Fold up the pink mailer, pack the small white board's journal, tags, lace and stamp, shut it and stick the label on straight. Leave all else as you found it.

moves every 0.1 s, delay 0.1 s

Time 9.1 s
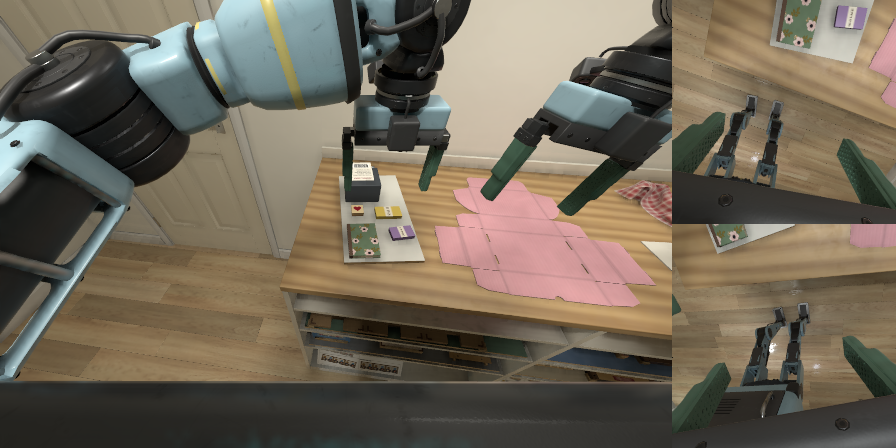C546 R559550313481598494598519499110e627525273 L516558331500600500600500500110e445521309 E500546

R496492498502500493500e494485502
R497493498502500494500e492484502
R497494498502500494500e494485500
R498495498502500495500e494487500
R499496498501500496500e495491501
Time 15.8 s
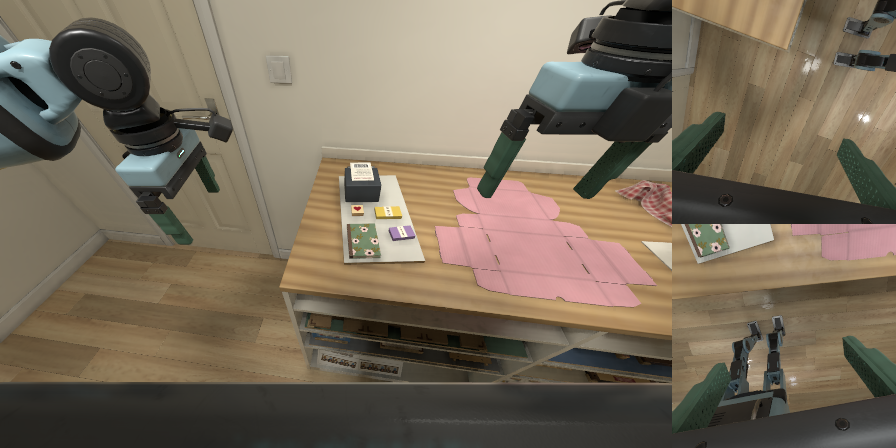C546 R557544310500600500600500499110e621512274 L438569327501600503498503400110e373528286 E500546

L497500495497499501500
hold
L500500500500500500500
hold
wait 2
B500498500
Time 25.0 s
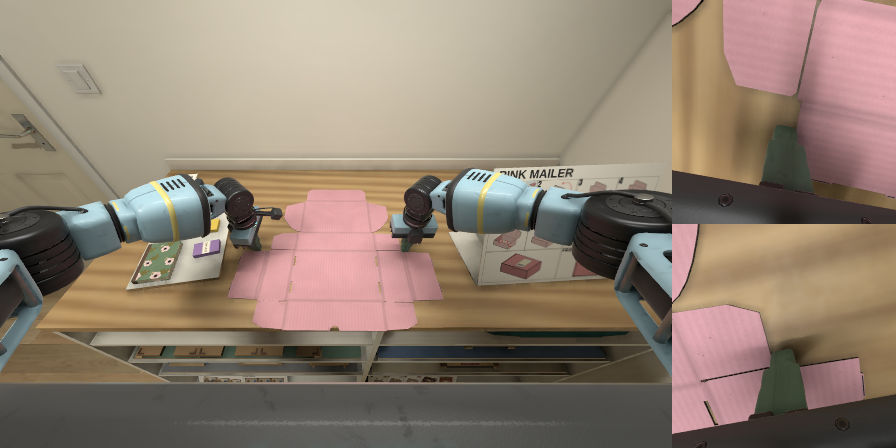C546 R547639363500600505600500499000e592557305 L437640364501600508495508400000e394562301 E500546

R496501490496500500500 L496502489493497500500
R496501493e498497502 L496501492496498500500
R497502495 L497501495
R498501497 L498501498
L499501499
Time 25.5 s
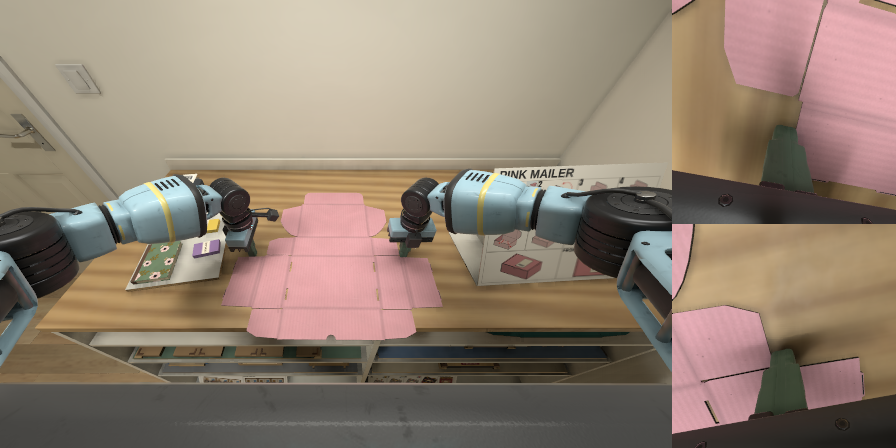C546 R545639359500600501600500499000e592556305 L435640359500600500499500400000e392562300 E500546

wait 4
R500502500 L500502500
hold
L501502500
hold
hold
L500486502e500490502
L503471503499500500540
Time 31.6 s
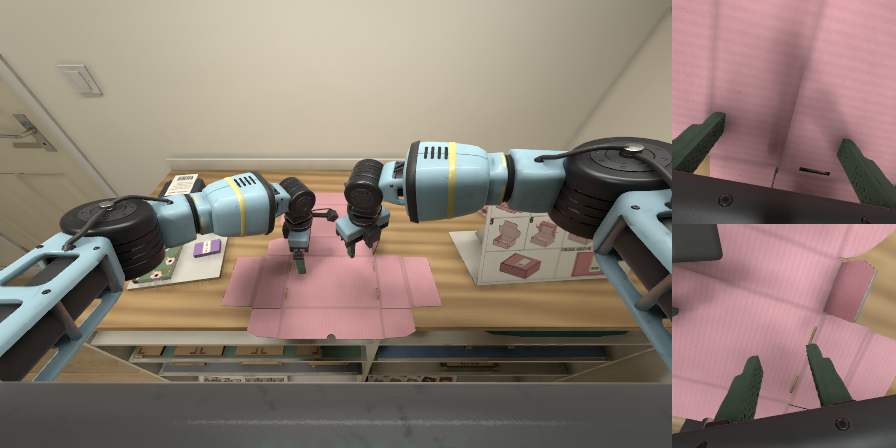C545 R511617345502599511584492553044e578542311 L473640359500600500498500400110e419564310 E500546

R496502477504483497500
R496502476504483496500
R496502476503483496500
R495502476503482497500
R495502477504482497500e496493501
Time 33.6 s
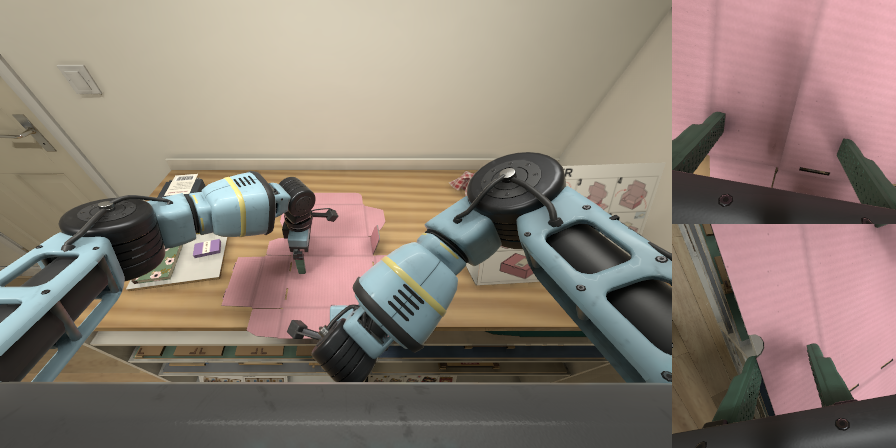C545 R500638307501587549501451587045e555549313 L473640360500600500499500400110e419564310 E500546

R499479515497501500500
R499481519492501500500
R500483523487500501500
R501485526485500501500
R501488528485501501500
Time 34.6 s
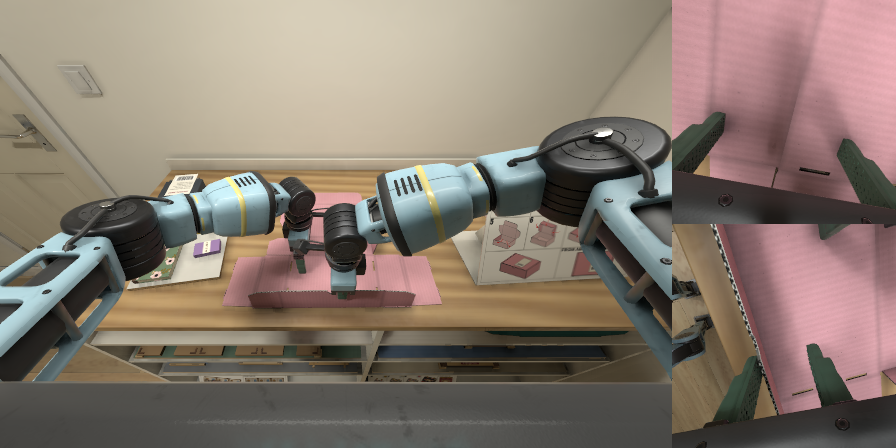C545 R500625327500600508501492600044e569539312 L473640360500600500499500400110e419564310 E500546

R501521527
R501522520500500500500
R502522514
R502521512
hold
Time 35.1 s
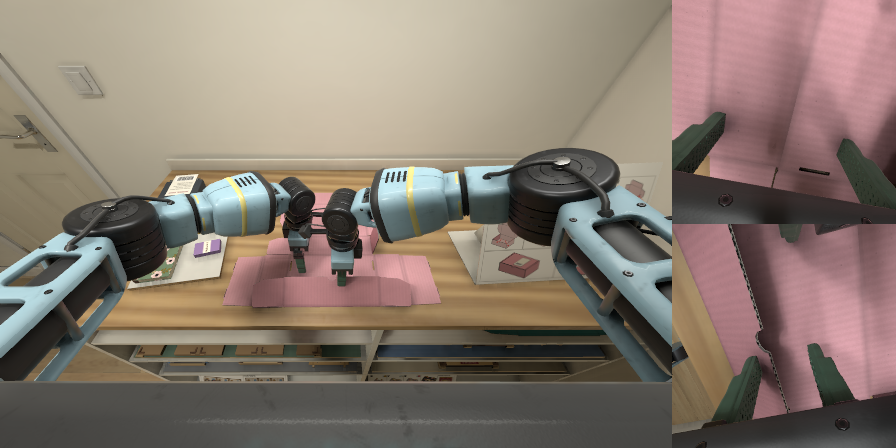C545 R500632338500600498501502600046e566548314 L473640361500600500499500400110e419564311 E500546

hold
hold
hold
hold
R504493498504501500525e507487500
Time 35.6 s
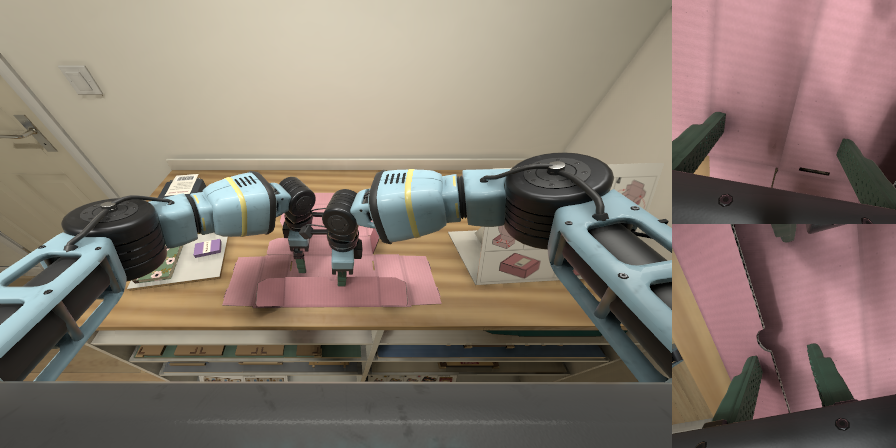C545 R500633338500600497501503600045e565549313 L473640360500600500499500400109e419564311 E500546

R508472487e517472499
R516461479502500500500e526467496
R523464475e532471493
R527476469e534477491
R528488463e533485490
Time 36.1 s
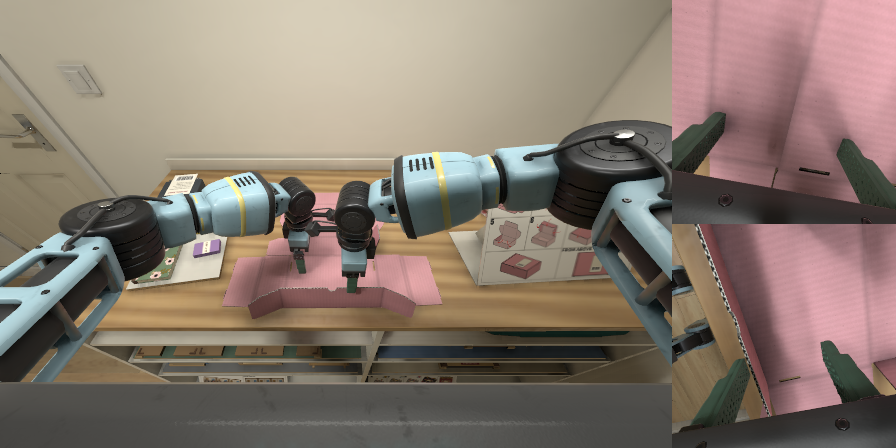C545 R506620329500600501502499600070e576537311 L473640359500600500499500400110e419564310 E500546

R528496459e531490489
R528499457
R529501457
R528504459
R521516469500500500500
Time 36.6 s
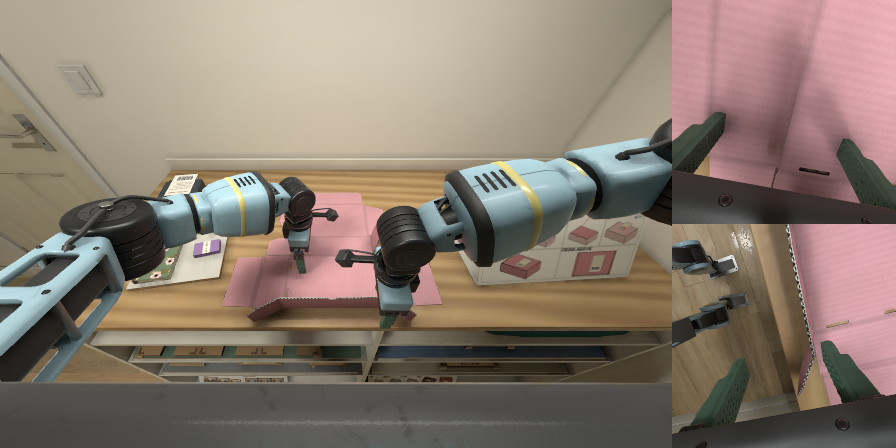C545 R522617307500600501502499600070e593532305 L473640359500600500499500400110e419564310 E500546

R513530481502500500500
R506543492504500499500e494525506
R504546501504500499500e491528506
R513531515e505515498
R523511530501500500500
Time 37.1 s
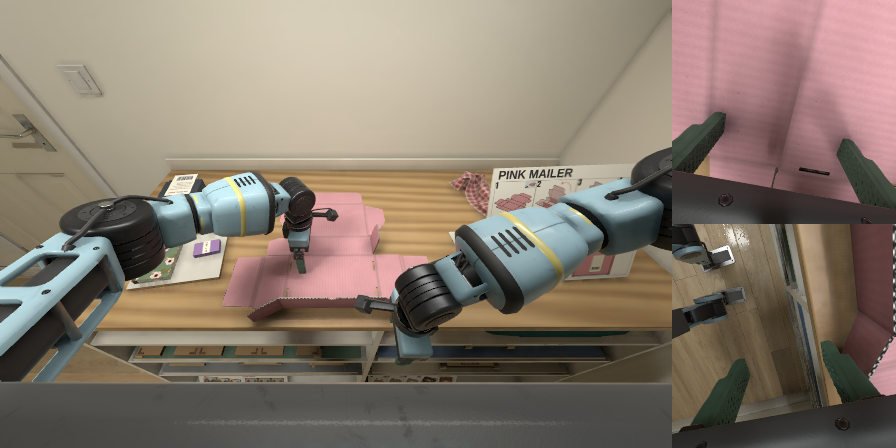C545 R529634297500600506502494600070e595542305 L473640359500600500499500400110e419564310 E500546

R518501541
R506501545
R488501543
R472501537
R460500523e462502517
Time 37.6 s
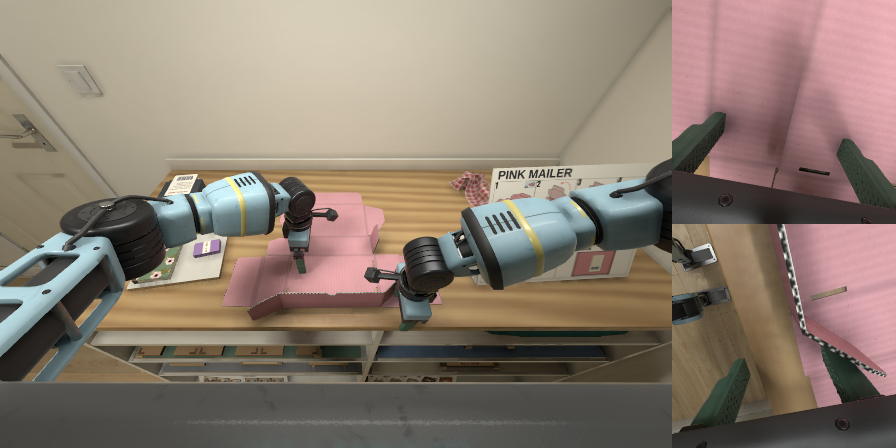C545 R533636317500600507502493600070e598542303 L473640360500600500499500400110e419564310 E500546

R456500509500500500464e460503516
R464500499498500500500e469504511
R476501495496500500500e480504506
R481499494496500501500
R483500494496500501500
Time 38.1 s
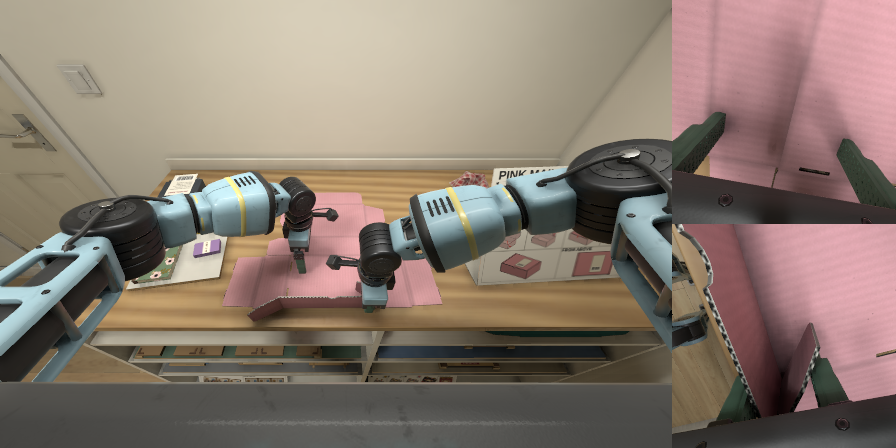C545 R515636321501600504502496600035e581543310 L473640359500600500499500400110e419564310 E500546

R489501496497500500500
hold
hold
R501501501499500500479
hold
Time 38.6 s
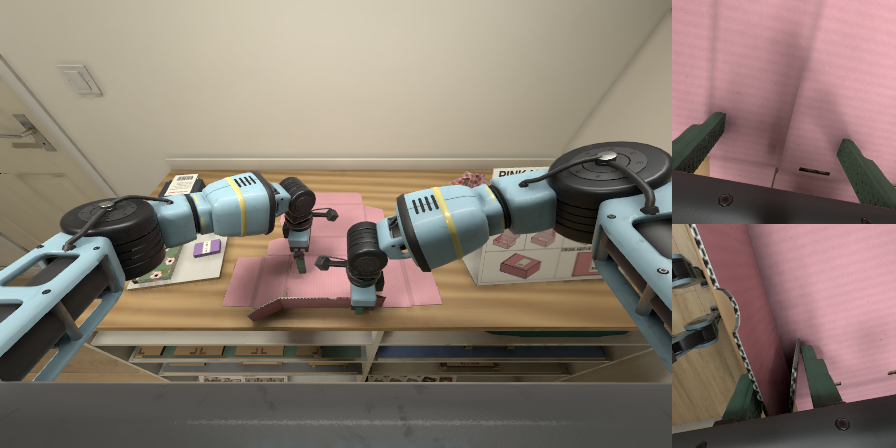C545 R510636320500600500502500600034e577544311 L473640360500600500499500400110e419564310 E500546

R500501502500500500500
hold
R500500500500500500497
hold
R500500501499499500538
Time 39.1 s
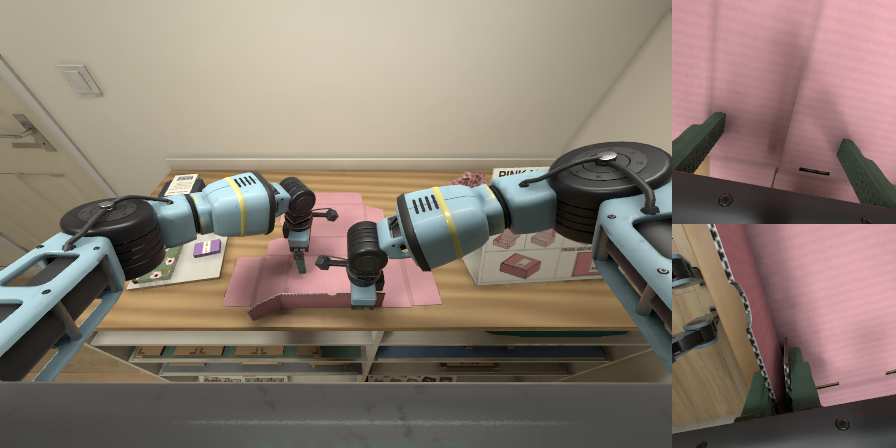C545 R510636320500600501502499600013e577544311 L473640359500600500499500400110e419564310 E500546

R500499506
R500494512499500500540
R500479512499500500540
R499464509500500500540 L499511498500501500461
R498461509500500500532e504476498 L497493495
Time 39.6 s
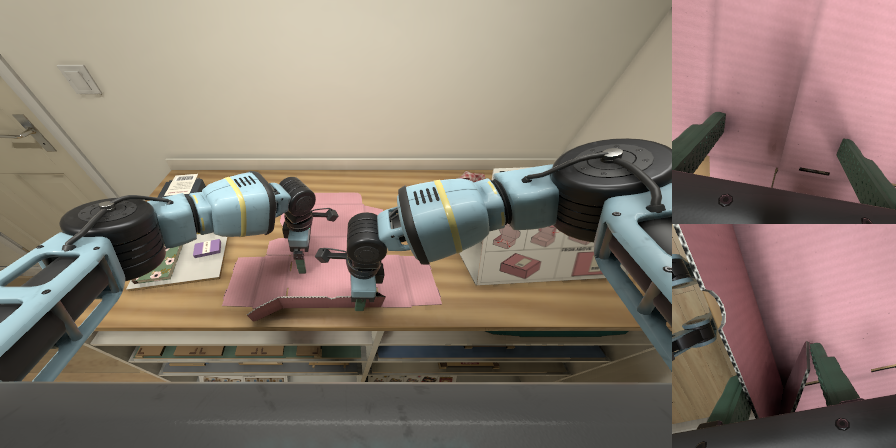C545 R510633323500600500502500600051e578542311 L473640360500600500499500400110e419564310 E500546

R498468514e501480498 L495473491
R497482525e496492500 L492459487
R496498532e490504502 L488462479
R498520525e488516504 L483476468
R499532516e490520503 L479483461
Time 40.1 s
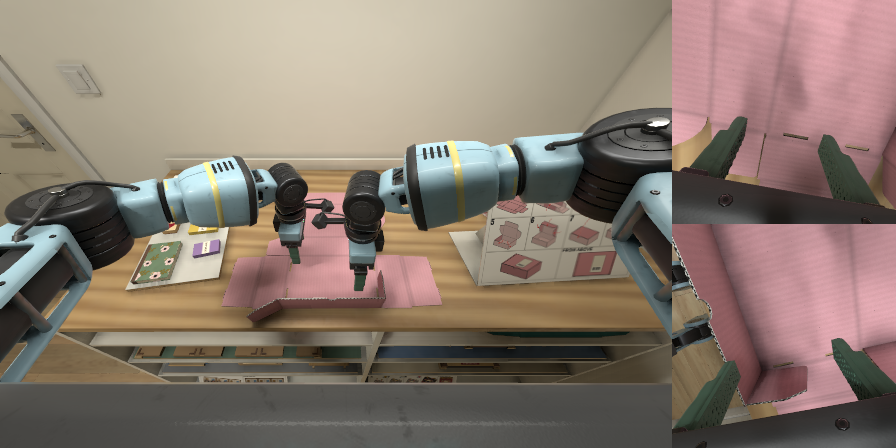C546 R509618333500600500501500600090e577536310 L470626352500600500498500400071e408556309 E500546

R500541507e491525503 L477488456
R500542501e492526502 L477488455
R500534498e494520501 L480490454
R500523500 L484493453
R500517500 L490498451e480496486
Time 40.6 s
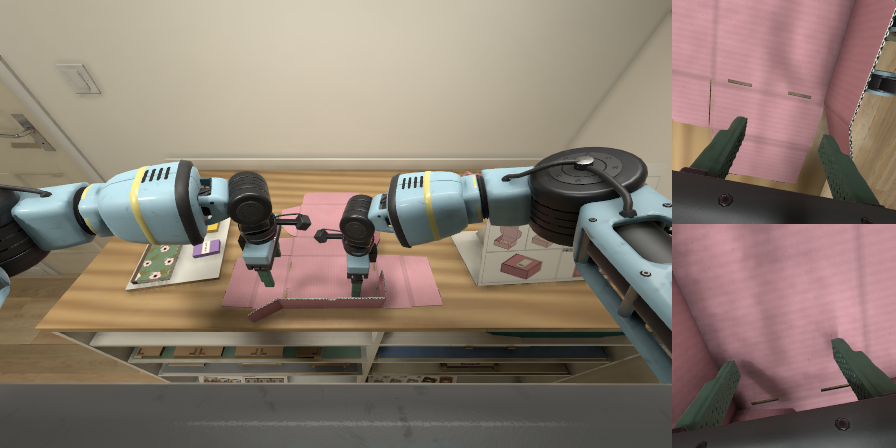C546 R508636337500600500502500600090e572547311 L458618329500600501498501400071e388551300 E500546

R500515499 L496502449
R500513499 L499504449
L499508452
L499518466501500500500
L499532481503500500500
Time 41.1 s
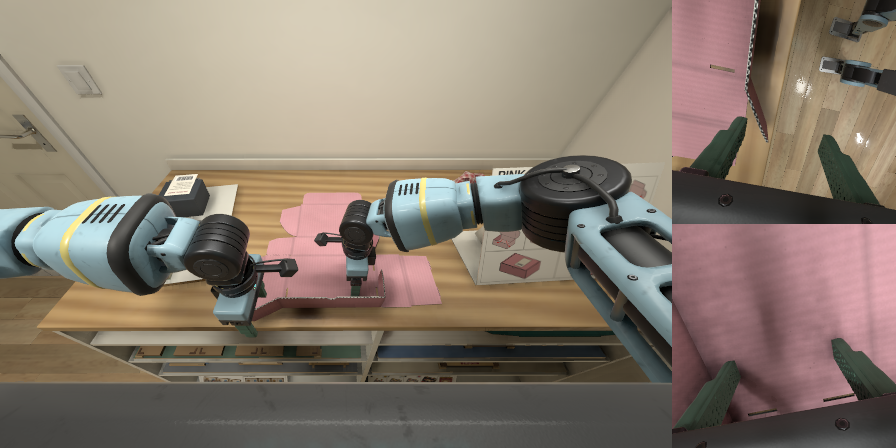C545 R508639338500600500502500600090e571549312 L456619303500600500498500400071e380552295 E500546

L500543492504500500500e503523499
L498545501504500500500e503522498
L488529517
L479509531
L483500542
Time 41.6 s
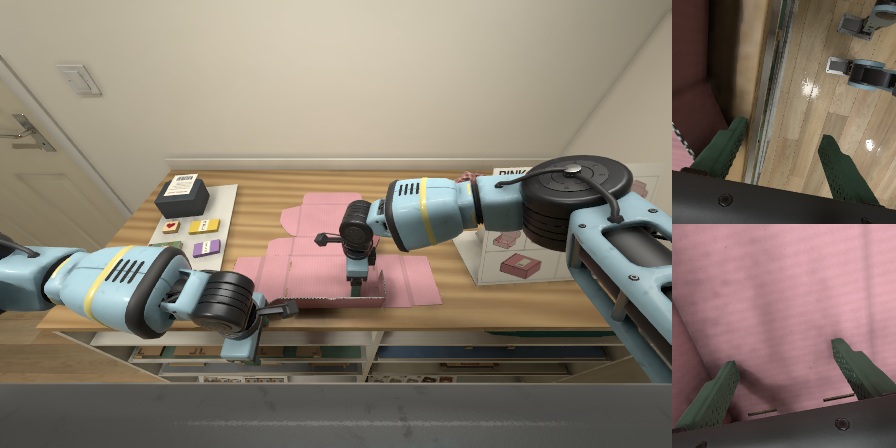C545 R508639338500600500502500600090e571549312 L454638300500600506498506400071e380562292 E500546

L495500545
L513500544
L528499537e530499524
L540499522e537501525
L544500507500500500464e537505522
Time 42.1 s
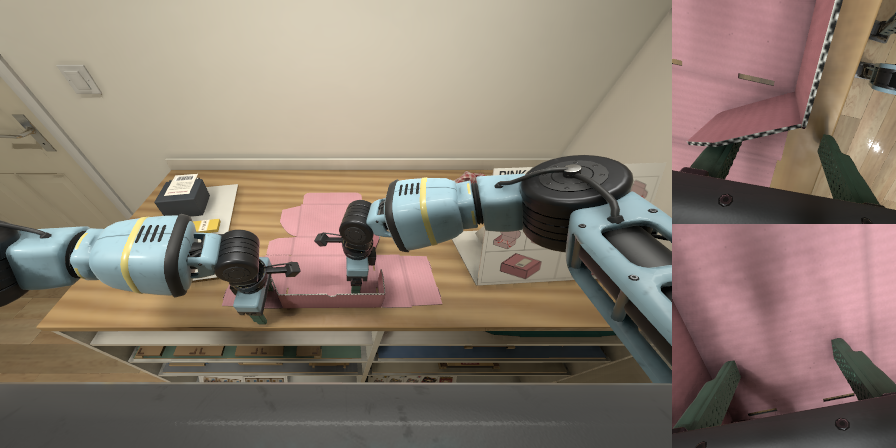C545 R508639338500600500502500600090e571549312 L455638321500600506498506400070e385559297 E500546

L535500498499500500500e529505515
L524500494497500500500
L518499493496500500500
L517499493495500500500
L511499497
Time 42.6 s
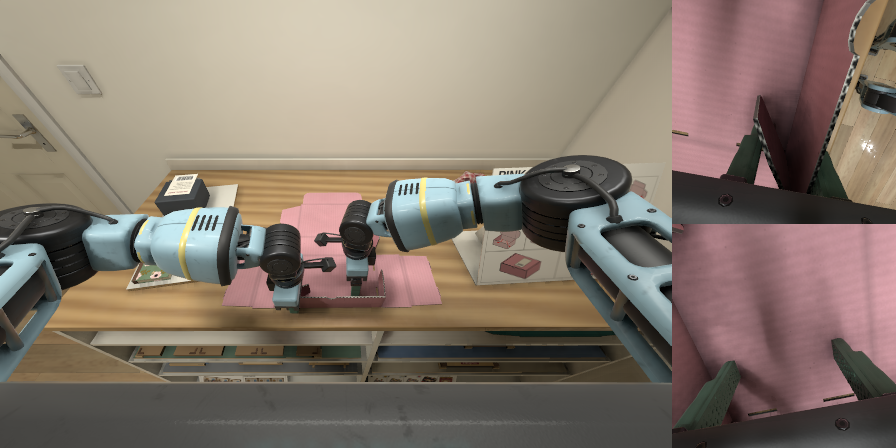C545 R508639338500600500502500600090e571549312 L472637321500600503498503400035e400562305 E500546

hold
hold
L499501501500500499490
L499501501500500500490
L499501501500500500490
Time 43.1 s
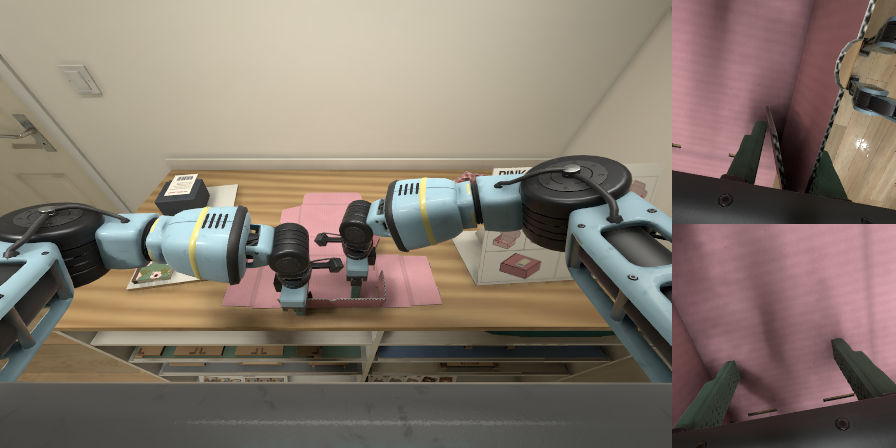C545 R508639338500600500502500600090e571549312 L475637319500600500498500400035e402562306 E500546

L500500502499500500490
L500500502499500500490
L500500501500501500497
hold
hold
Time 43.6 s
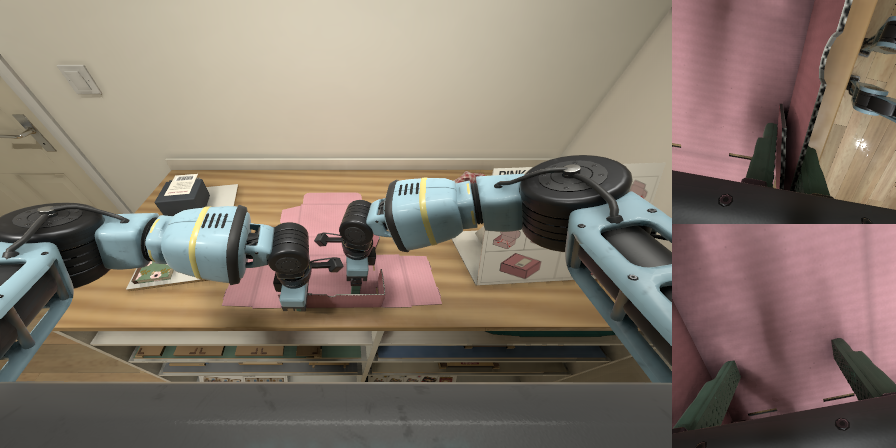C545 R508639338500600500502500600090e571549312 L475637320500600500498500400014e402562306 E500546

L500500501499500500537
L500499507
L499494512499500500524
L498475512
L497457509500499500500
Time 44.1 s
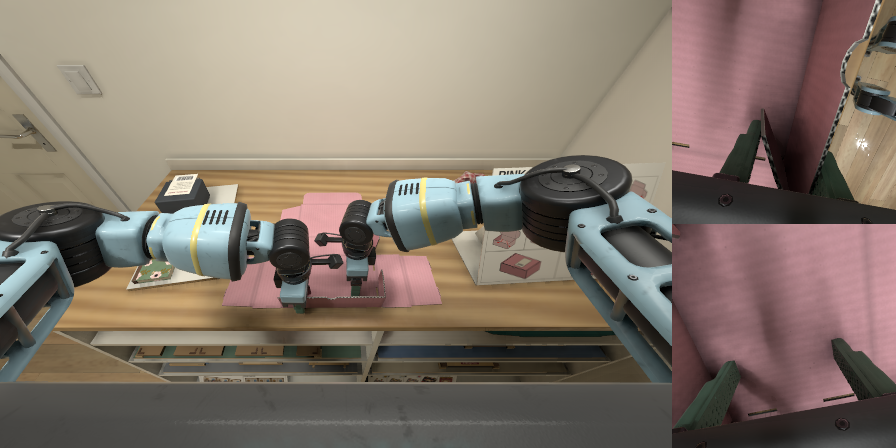C545 R508639338500600500502500600090e571549312 L475636322500600500498500400044e403561306 E500546

L496458508500496500500e493475501
L494470509499492499500
L491485512499487499500
L489496514499483500500
L488501515499481500500
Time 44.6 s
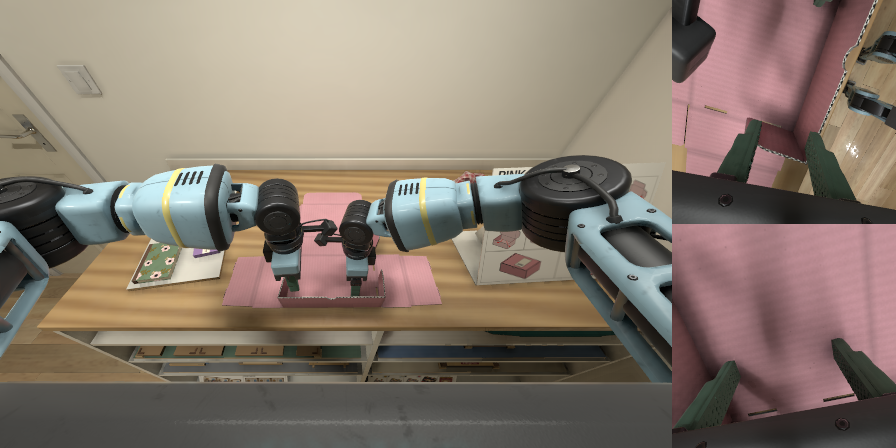C545 R508639338500600500502500600090e571549312 L473618326501600500507500400044e399552306 E500546

L489501515499481499500
L489501515499481499500
L489501515499481499500
L489502515499481499500
L489502515499481499500e495498498
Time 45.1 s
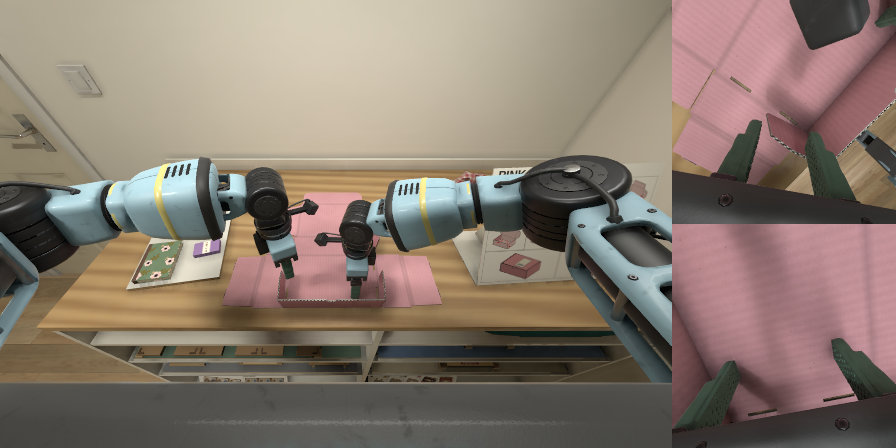C545 R508639338500600500502500600090e571549312 L466618334502600498545498410044e396553304 E500546

L489501515499481499500
L490500514499483499500
L493501509500490500500
L497501504500496500500
hold
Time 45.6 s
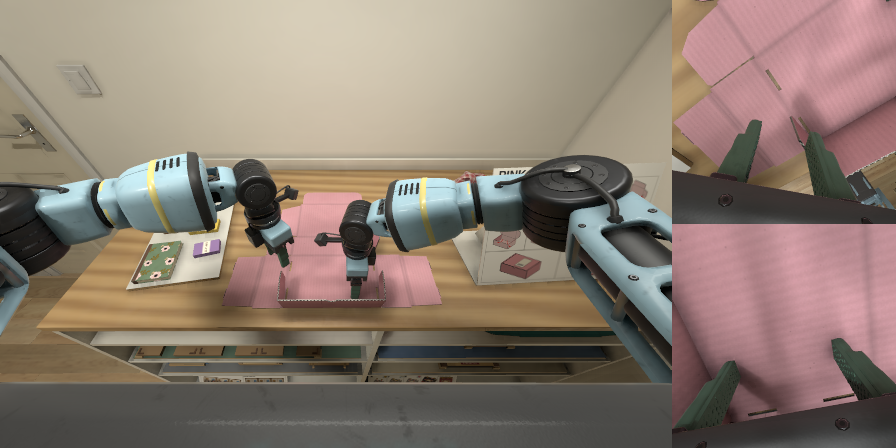C545 R508639338500600500502500600090e571549312 L461618340504600498570496428044e393553303 E500546

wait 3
L500501502
hold
L500501502
hold
hold
L495501507500492500500
L490501513499484499500
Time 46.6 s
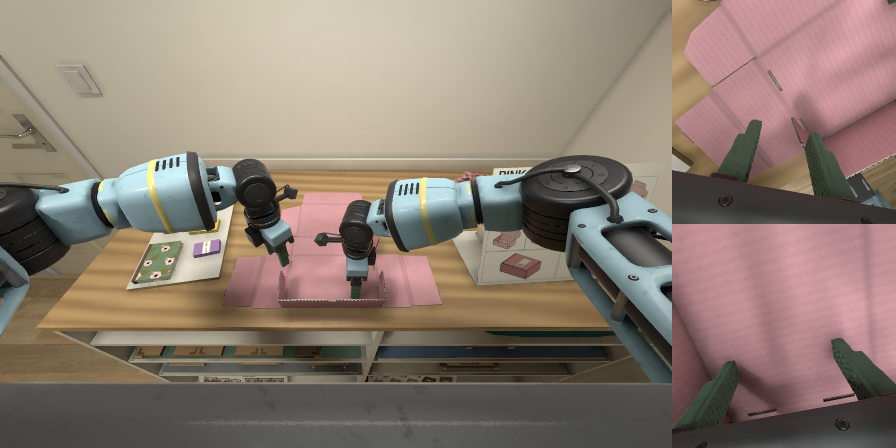C545 R508639338500600500502500600090e571549312 L461618341504600498571496430044e393553303 E500546

L488501516499482499500
L489501515499481499500
L489501515499481499500
L489502515499481499500
L489502515499481499500
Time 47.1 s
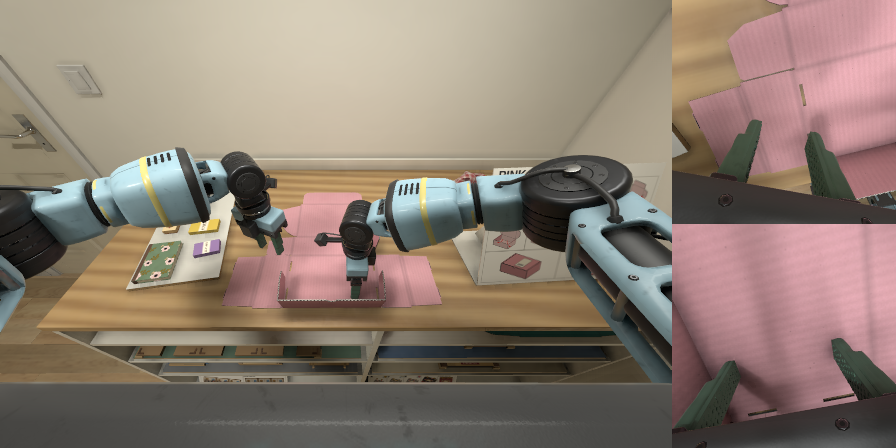C545 R508639338500600500502500600090e571549312 L455618348507600498591493459044e392554302 E500546

L489501515499481499500e499498500
L489502515499481499500e499497500
L489505516499482499500
L490514519499486500500
L493525522500491500500
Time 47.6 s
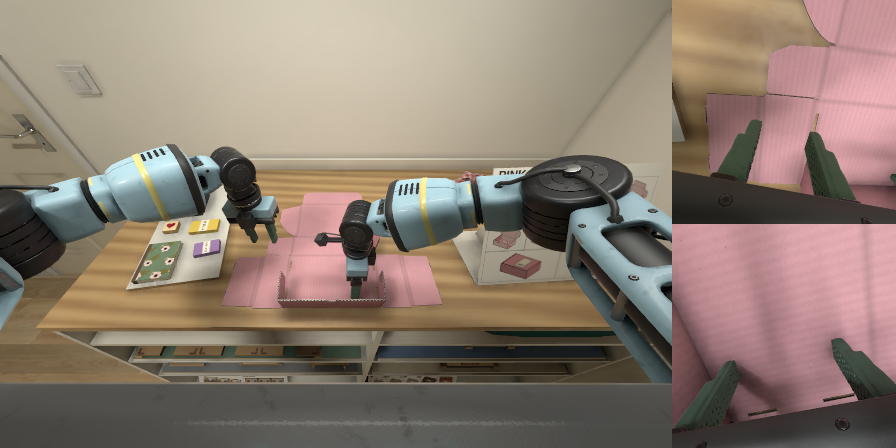C545 R508639338500600500502500600090e571549312 L449620356509600499599491493044e391554302 E500546

L495537524
L495543524
L497539516500500500500
L499530507
L500517503
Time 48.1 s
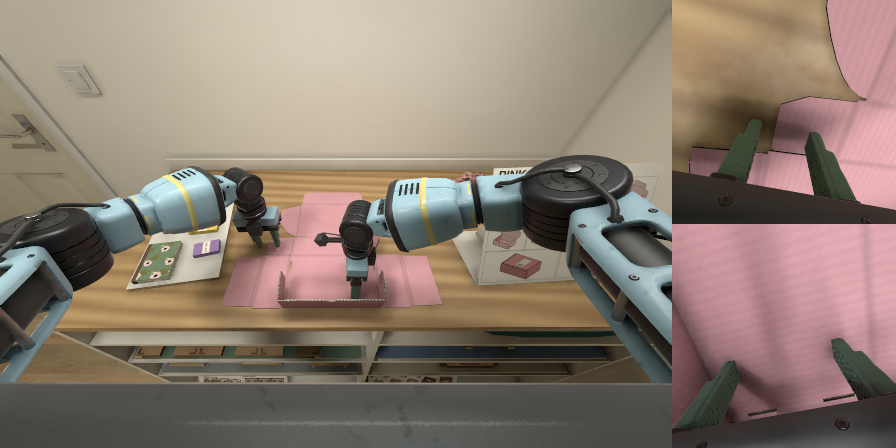C545 R508639338500600500502500600090e571549312 L446638366509600499600491498044e401564305 E500546

hold
L500506501
hold
L501505501
L505504500500500499500
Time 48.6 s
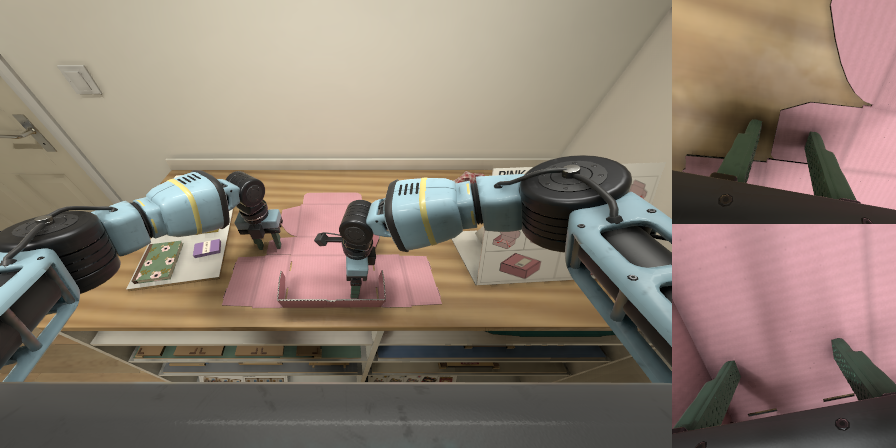C545 R508639338500600500502500600090e571549312 L446640367508600500600492498044e402565305 E500546

L509502499500499499500
L513501498e504498502
L514501499e505497503
L509499500
L504496501500500498500
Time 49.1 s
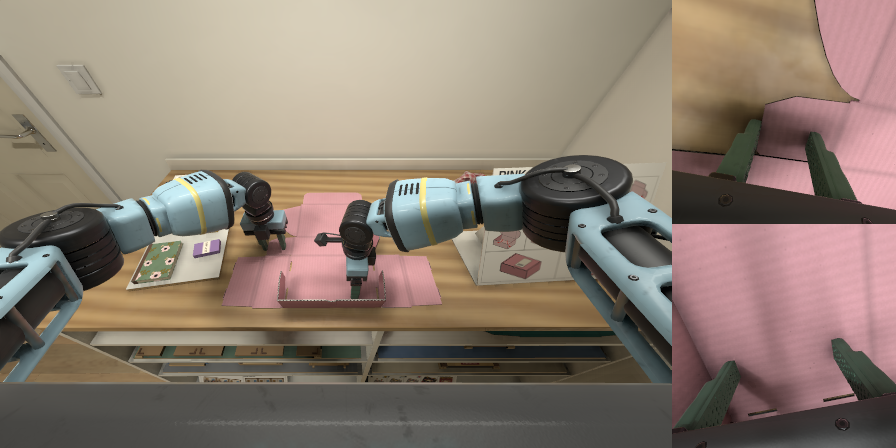C545 R508639338500600500502500600090e571549312 L450640366508600500600492500045e404564306 E500546

L505492501500501492500
L505488501500501485500
L507485501499500482500
L509482501499500482500
L516480500500501486500
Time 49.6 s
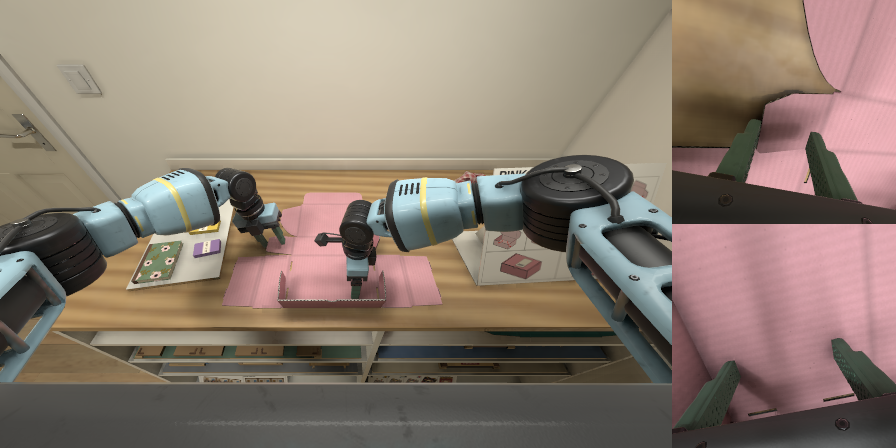C545 R508639338500600500502500600090e572549312 L451634366527596500596473500045e398565303 E500546

L523480500500501492500
L531483500500501500500
L538488500500501508500
L544497499500501513500
L546508499499501514500e548492519
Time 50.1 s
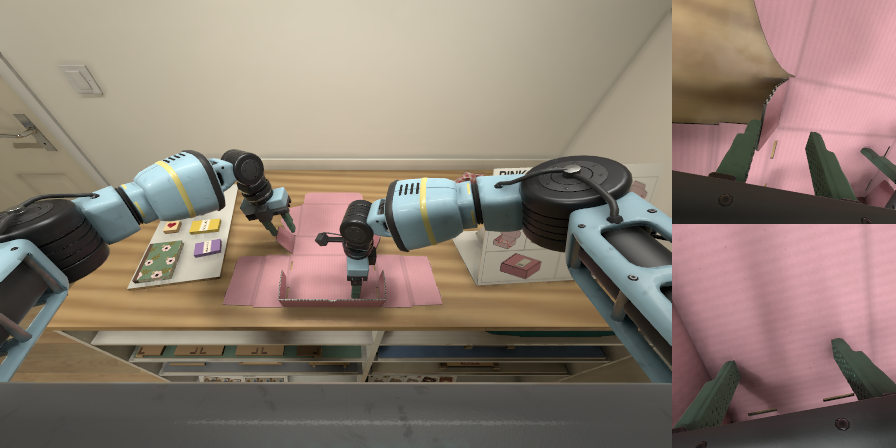C545 R509639339500600500502500600090e572549312 L462622367524597501597476500045e400560306 E500546

L542521499499501512500
L535530499499501508500
L523537499
L516531501
L510522502
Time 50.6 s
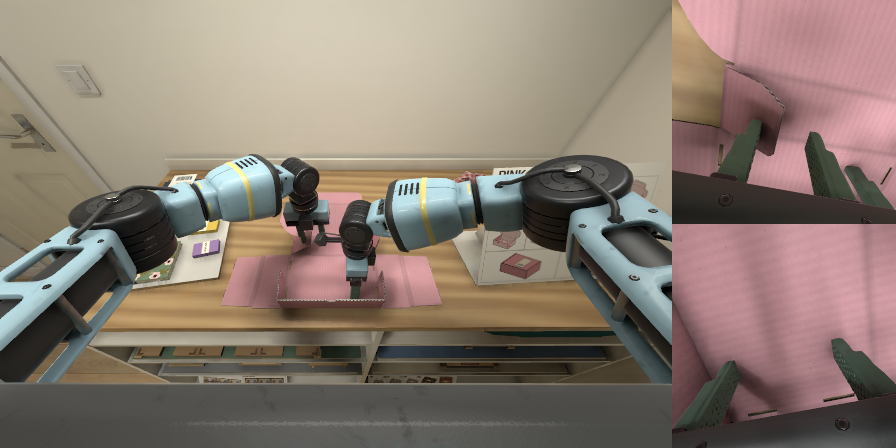C545 R508639338500600500502500600090e571549312 L481632365509600499600491499044e423561311 E500546

L505517501501500500500
L495496501500500502500
L485477502500500504496
L474479506500500504500e484483501
L466493508499500503500e483490500
